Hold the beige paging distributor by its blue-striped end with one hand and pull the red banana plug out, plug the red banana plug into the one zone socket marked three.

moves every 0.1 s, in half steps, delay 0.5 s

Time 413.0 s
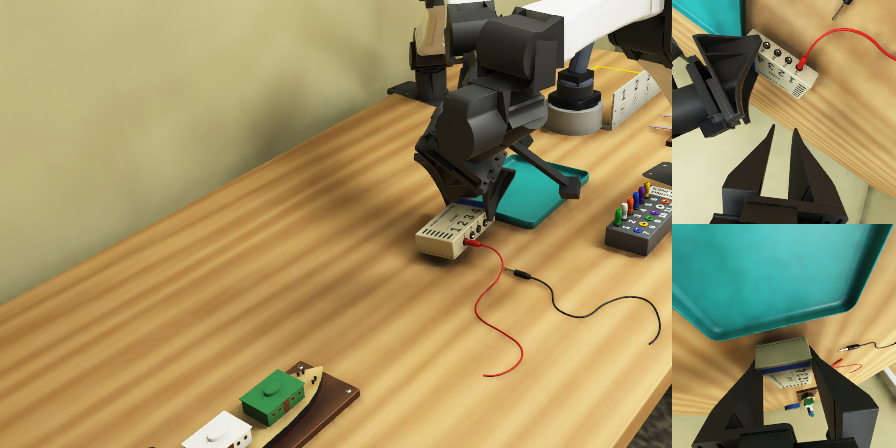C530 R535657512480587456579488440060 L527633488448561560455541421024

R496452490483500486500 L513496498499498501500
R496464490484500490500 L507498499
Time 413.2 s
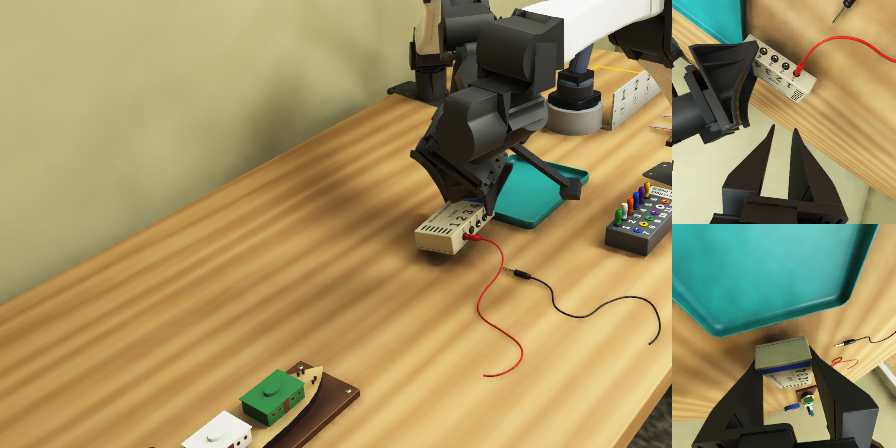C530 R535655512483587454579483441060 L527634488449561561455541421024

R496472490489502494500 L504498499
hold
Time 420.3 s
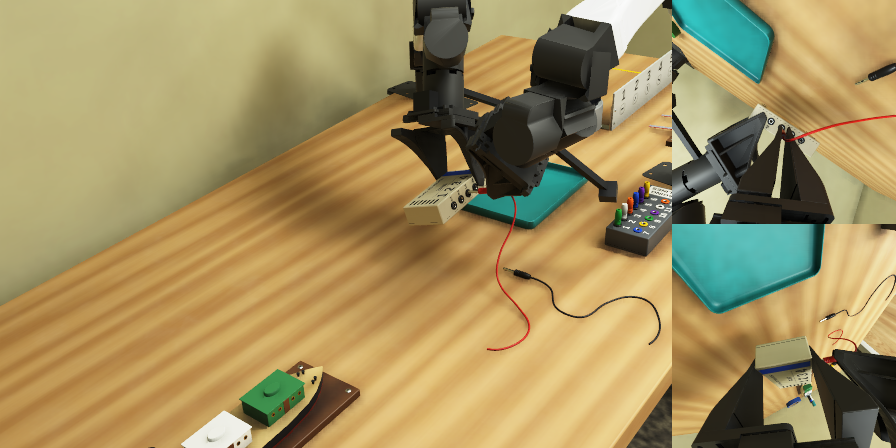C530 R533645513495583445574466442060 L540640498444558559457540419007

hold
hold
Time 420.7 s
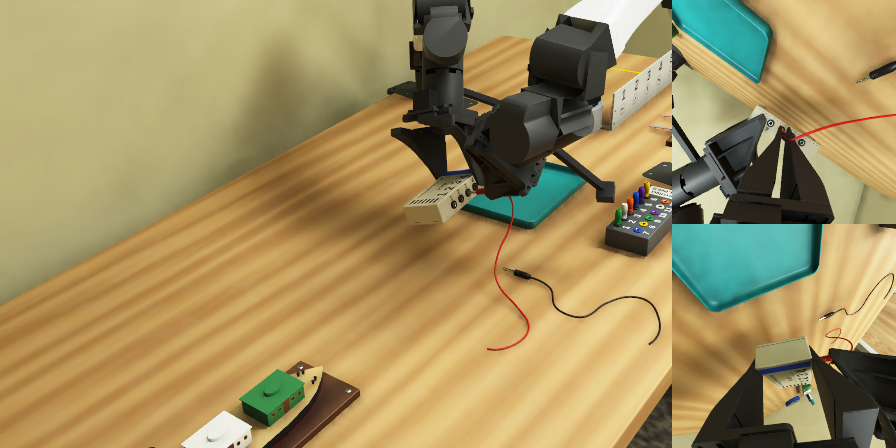C530 R533645512495582444574465443060 L540640498444558559457540419007

R584408437457476481500 L462496536507508513500
R605388427447470477500 L458494543509510517500
R629362416439464471500 L451492553509514520500
R653334406427456465500 L446488559510516521500
R678306398416448460500 L440486564513518527500
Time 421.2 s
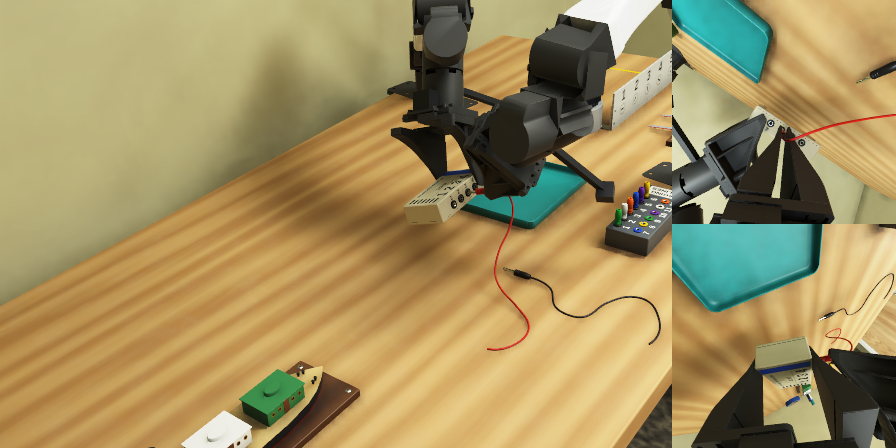C530 R533644512495582443574465443060 L539640499444558559457540419007

R700282393409442456500 L437484570516522530500
R708274390405438454500 L436482571515526531500
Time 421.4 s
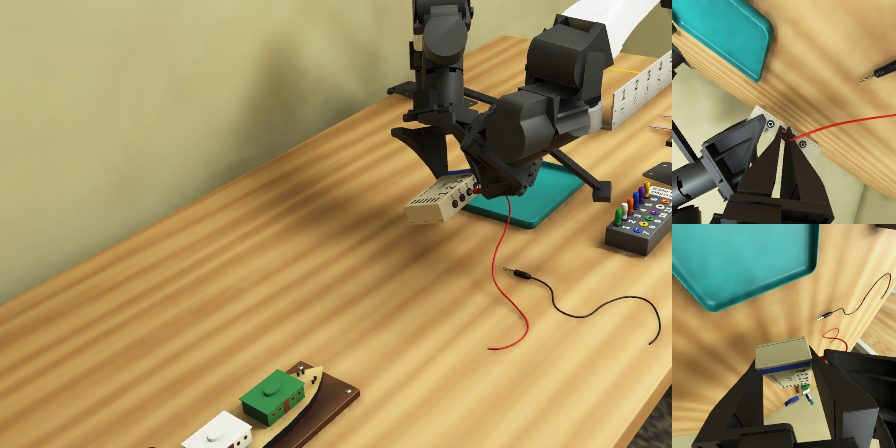C530 R534644512497582442574463444060 L538640499444558559457541419007

R709272391 L434482570
R690294397413446457500 L443482564514520525500
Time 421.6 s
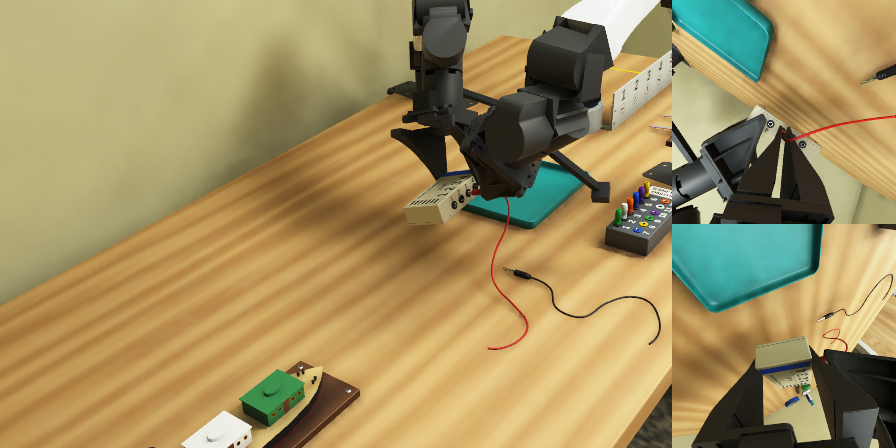C530 R534644512497582442574463444060 L538641500443558559458541419007

R663324405425454463500 L453486554512516522500
R642348412433460468500 L458488549512514520500
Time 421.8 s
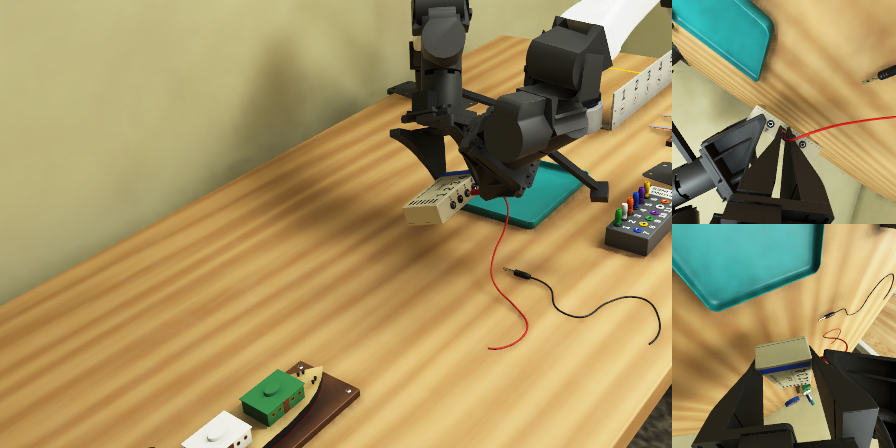C530 R534644512497581442574463444060 L538641500443557559458541419007

R618372419442468474500 L464490540509512517500
R594396432453476479500 L471490533506510514500
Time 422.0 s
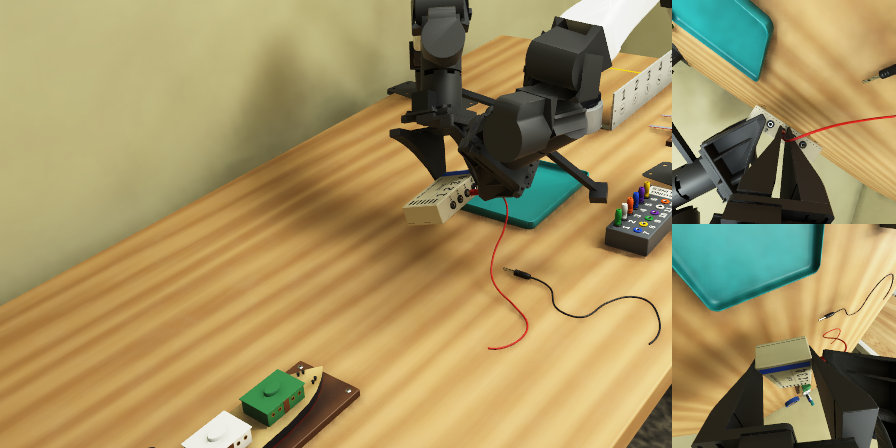C530 R535643511498581441575462446060 L537641501444557560456540420007

R570418445463482483500 L478492526506508511500
R546440461473490490500 L483494520503504508500
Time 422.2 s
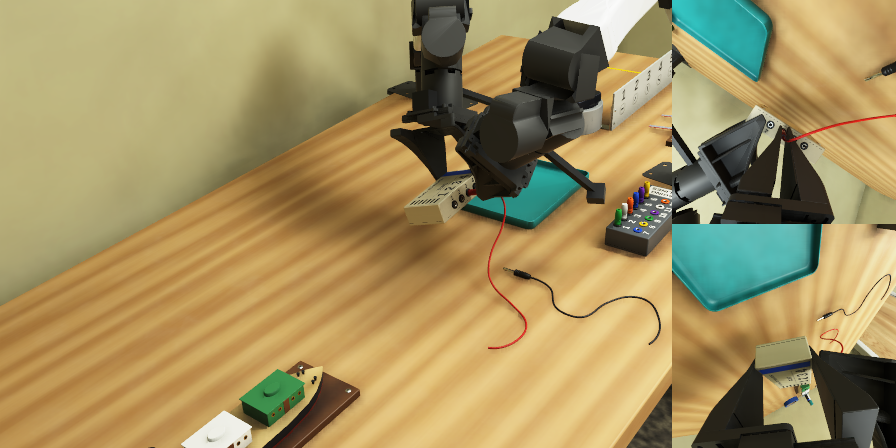C530 R534644512497582442575464444060 L537641500444558559457540419007

R524462479483496495500 L489496511501502504500
R503482494494502500500 L496498504500502500500
R486496509501506504500 L503498497499500499500
R482496510503506503500
R486496509503506503500
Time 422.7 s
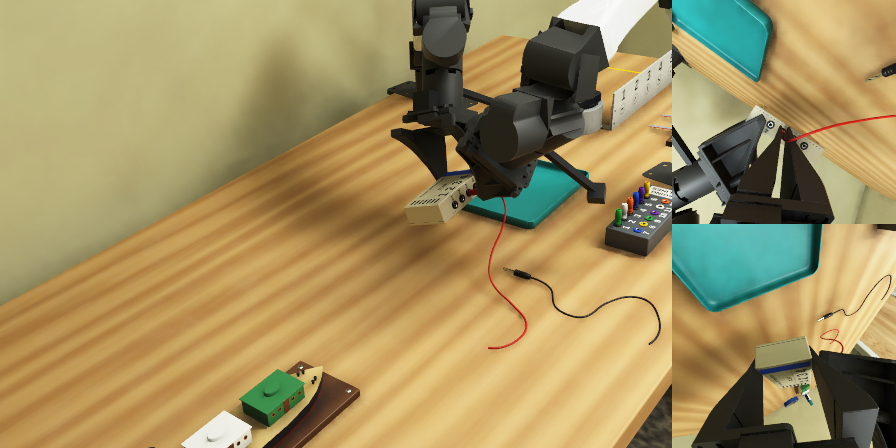C530 R533645512496582443575464444060 L537641500443558559457540419007

L501496499
R487496510
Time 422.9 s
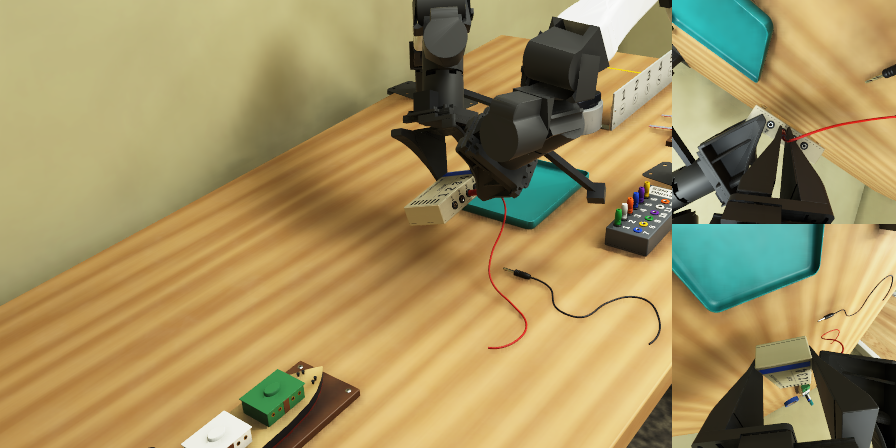C530 R533645512496582443575465444060 L537642500444558559457540419007

hold
hold
hold
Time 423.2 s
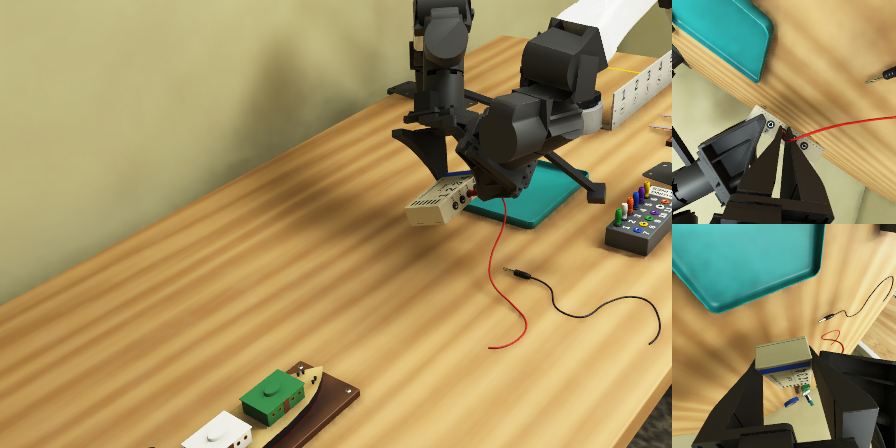C530 R532645513495583444574466443060 L538642500444558559458541419007

R496490501499502501500 L500496500
R503484497496500499500 L497496503499500501513
L497496500
R497486497
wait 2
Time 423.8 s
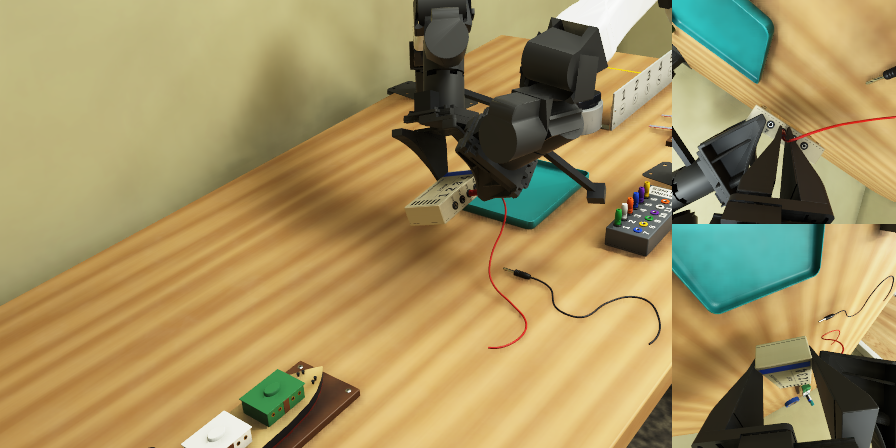C530 R532645513495583444574466443060 L538642500444558559457541419007

hold
L501488496499500501504
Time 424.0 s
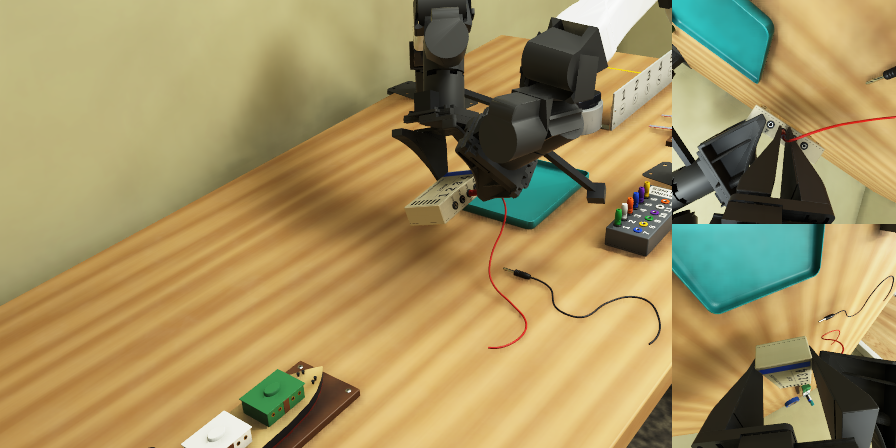C530 R533645513496582444574465443060 L537642500444558559457540419020

R499486493496502501500 L504478487497500503510
R496498484500506508500 L510468479
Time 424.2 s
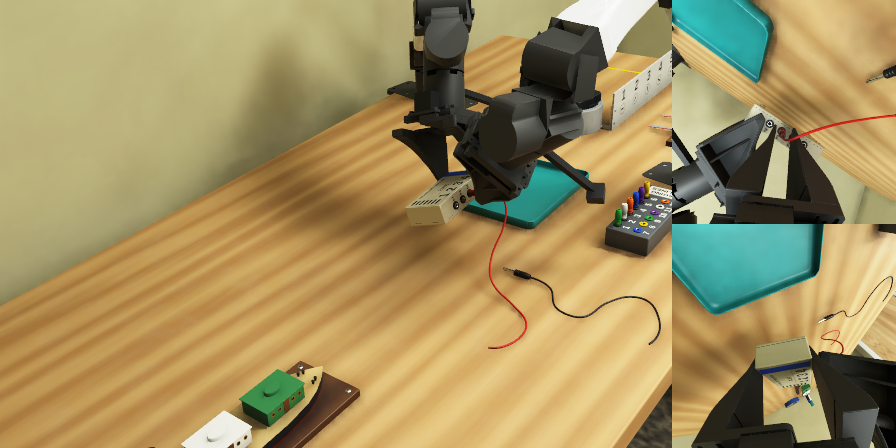C530 R533645513495583444574466443060 L537642500444558559457540419020

R490512476506512514500 L518466467496500504506
R490526468510514518500 L526470459
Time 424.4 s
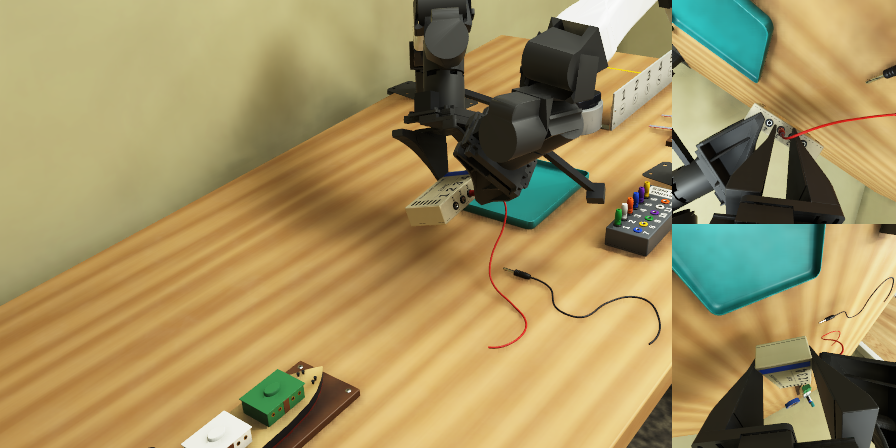C530 R533645513495583444574466443060 L537642500444558559457540419020

R493538470513516521500 L533480454497500503506
R494540475514516522500 L539490451
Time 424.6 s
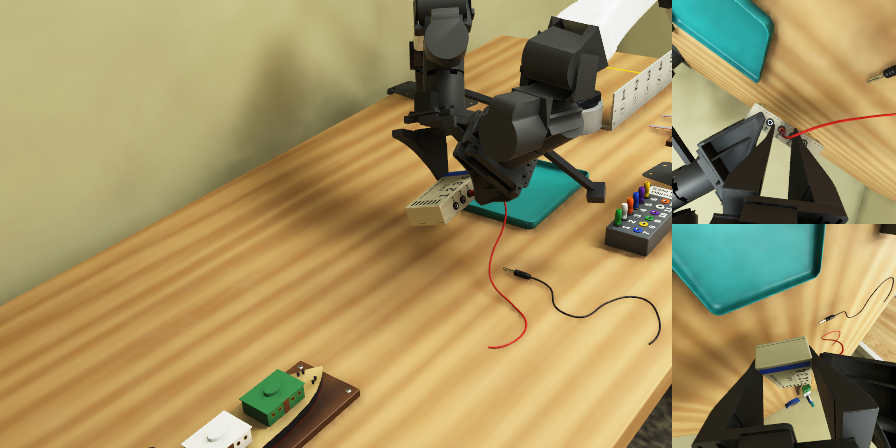C530 R533646513495583444574466443060 L538641500444558559457540419030

R494536480514516522500 L542498451499500501503
R496524484512514520500 L536504457499500501500
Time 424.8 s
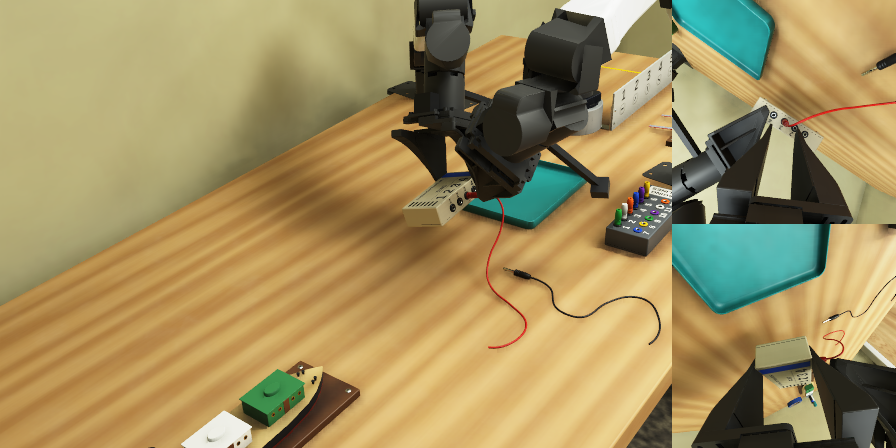C530 R532647513491584447574470440060 L539638497443558558457539419036

R496514490507510515500 L529504467
R499510493503506508500 L517504480499500501500
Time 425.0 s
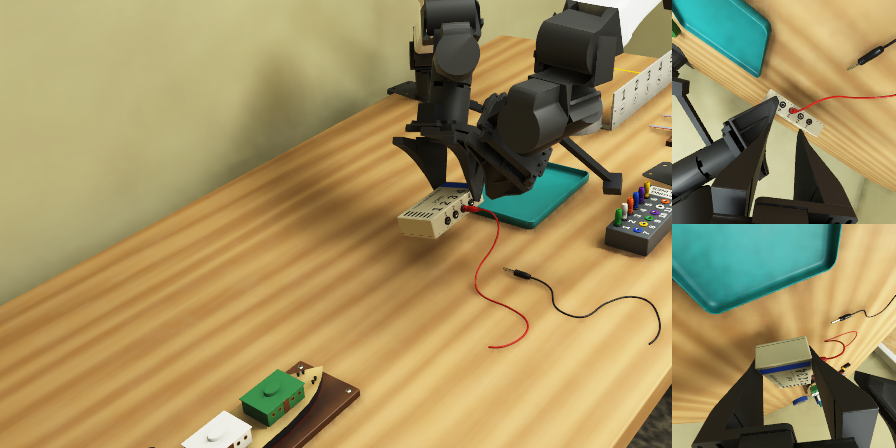C530 R531652510481586454572480434060 L542635492442559557456537418042

R499512493
R499508493
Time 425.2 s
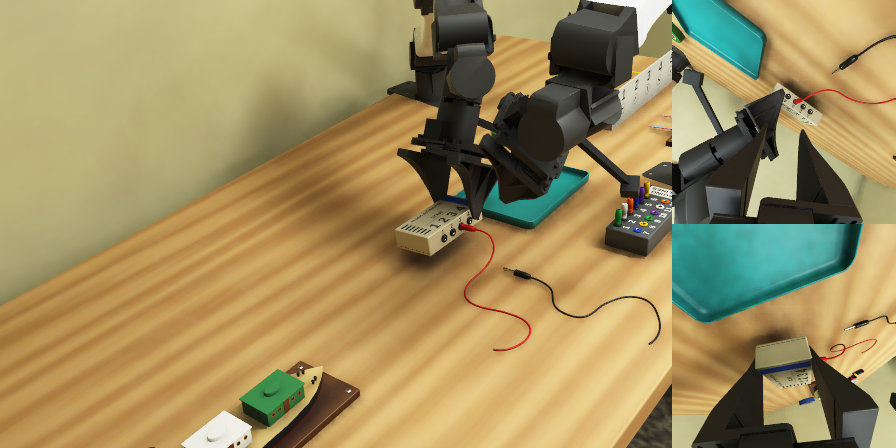C530 R531656509474588459570488430060 L546634488442559557456536418045

hold
hold
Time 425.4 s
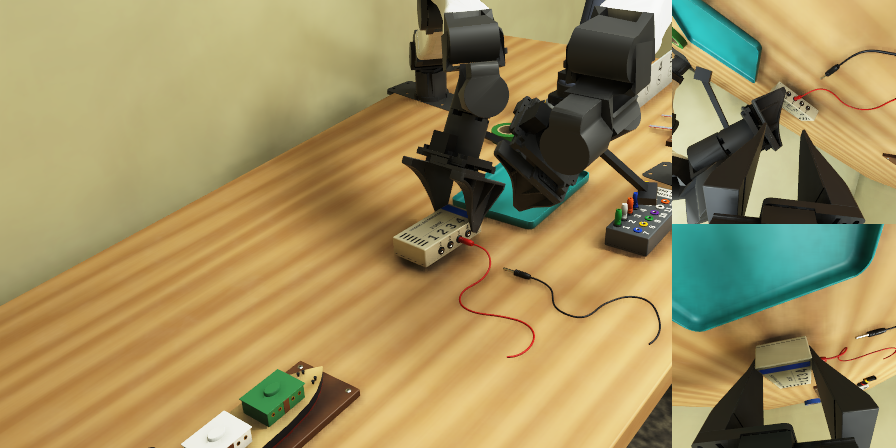C530 R530659508466588466568497426060 L550635484442559556456536418045

R500504500500500500515
hold
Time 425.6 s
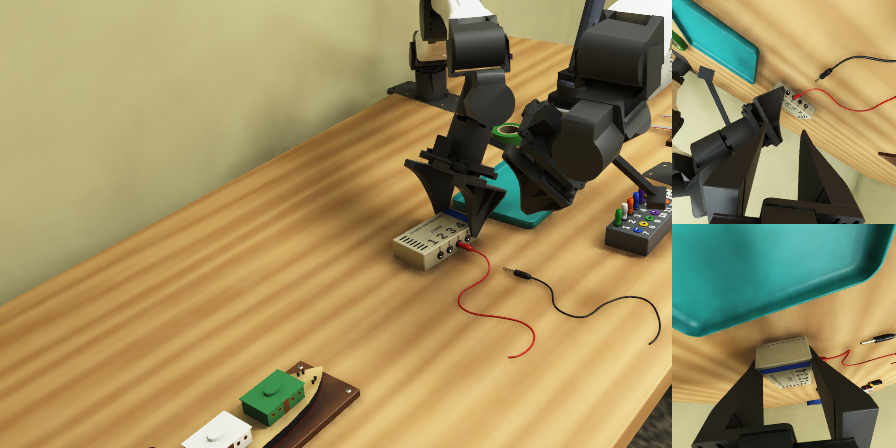C530 R530660508465587466567498425060 L550635483442559556456535417045

hold
hold
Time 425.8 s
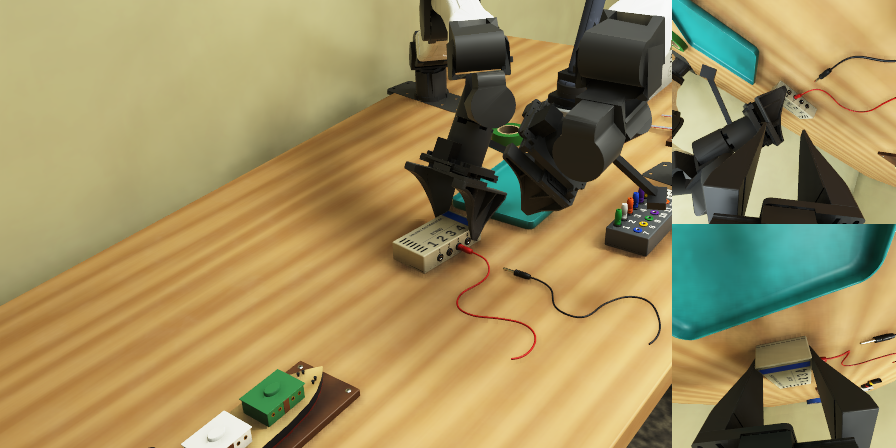C530 R530660507465587465567497426060 L550635483442559556456535417045

R500496500
R501486499
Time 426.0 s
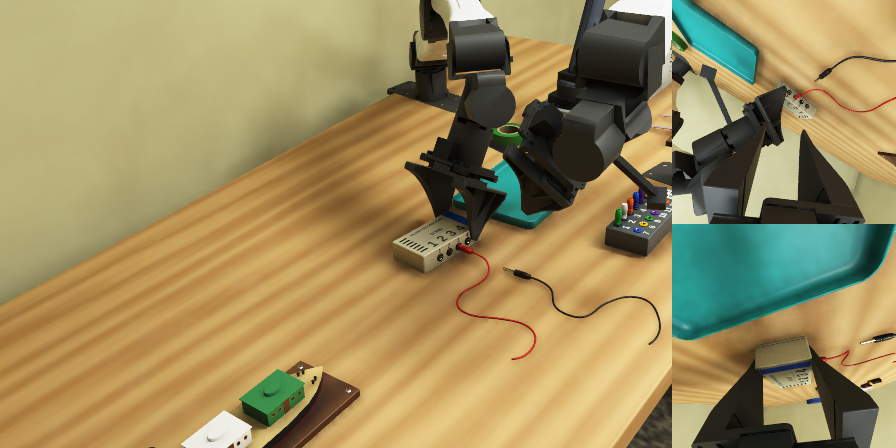C530 R530661507465587465567497425072 L550635483442559556456535417045

R501472499
R499452499499500501500
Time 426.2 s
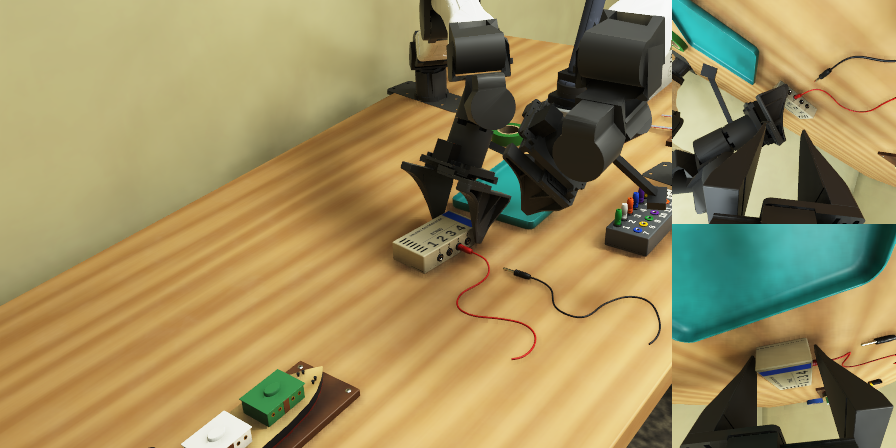C530 R530661507465587466567497426075 L550635483442559556456535417045

R503458503
hold
hold
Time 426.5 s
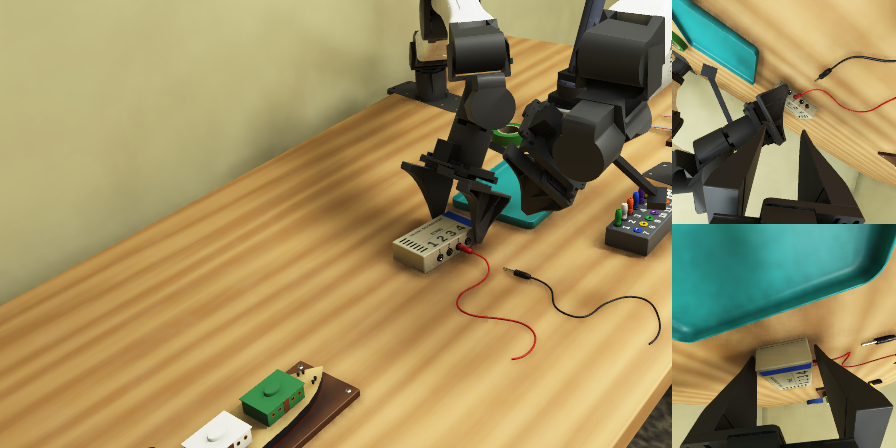C530 R530661508465587466567498426075 L550635483442559556456535417045

hold
hold
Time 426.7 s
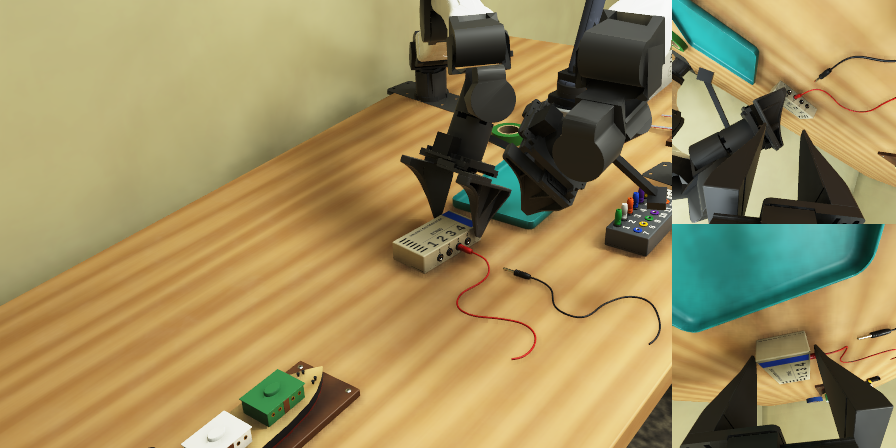C530 R530657507465587465567497426075 L550635483442559556456535417045

R497494517
R495480534
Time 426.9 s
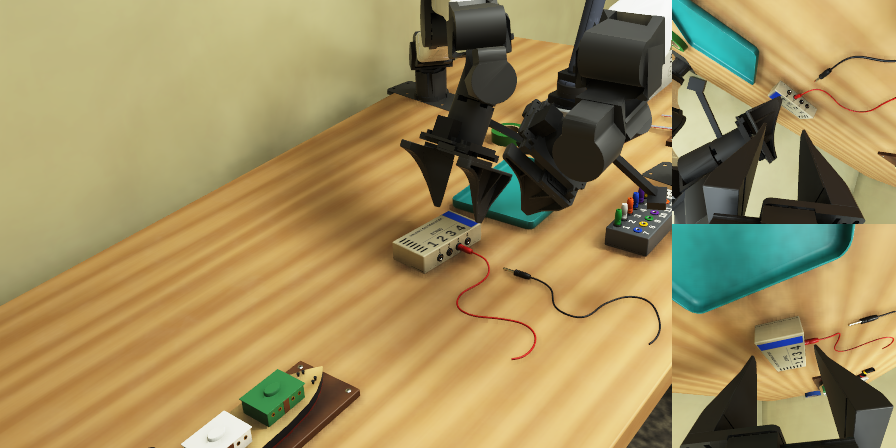C530 R530653507465587464567497426075 L550635483442559556456535417045

R496464550
R496452547
R496454544
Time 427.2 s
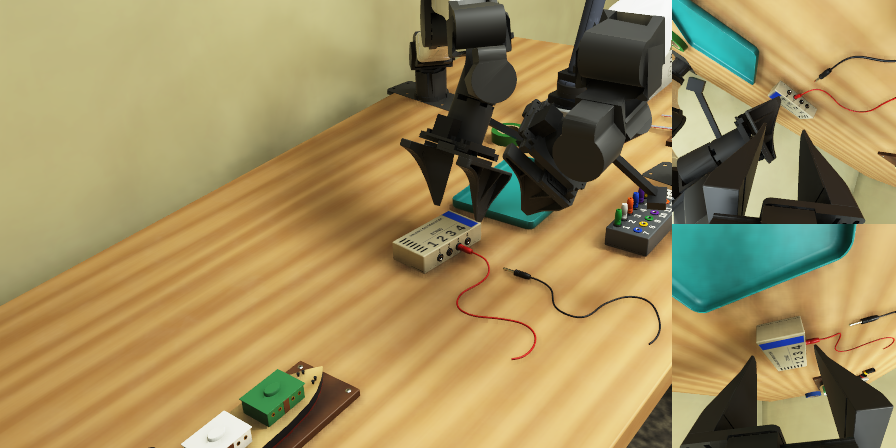C530 R530653507465587465567497426075 L550635483442559556456535417045

R495464537
R495480523
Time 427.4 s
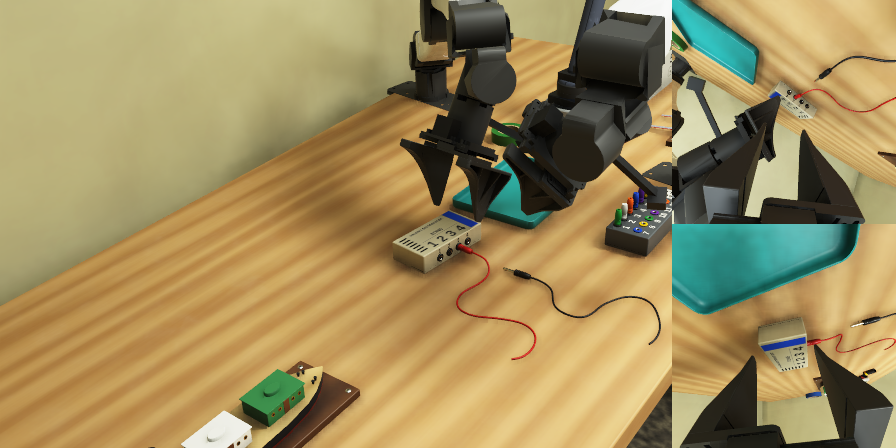C530 R529652511465587466567498425075 L550635483442559556456535417045

hold
hold
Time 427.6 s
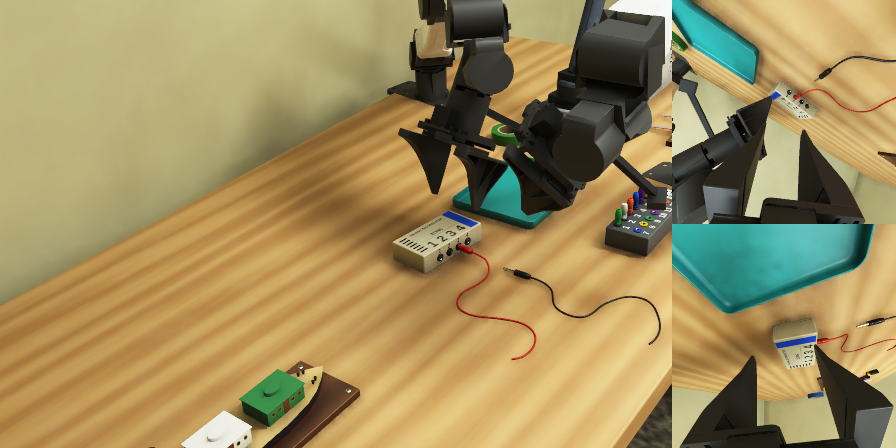C530 R529648515465587466567498426075 L550635483442559556456535417045

hold
hold
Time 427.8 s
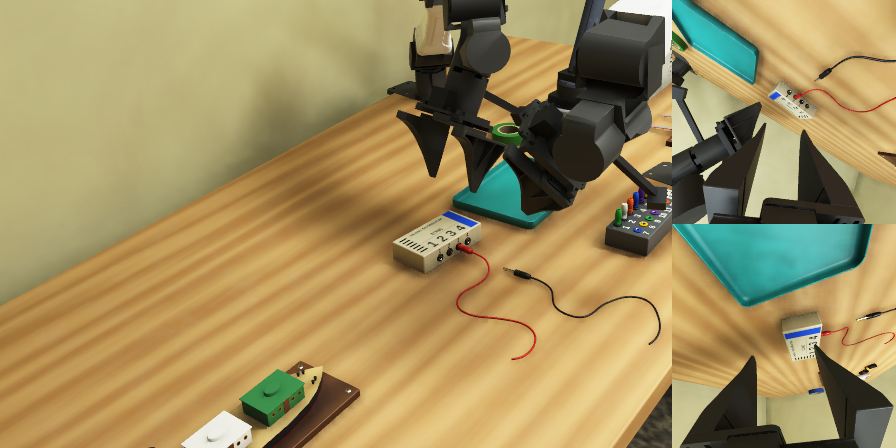C530 R529644519465587465567497426075 L550635483442559556456535417045

hold
hold
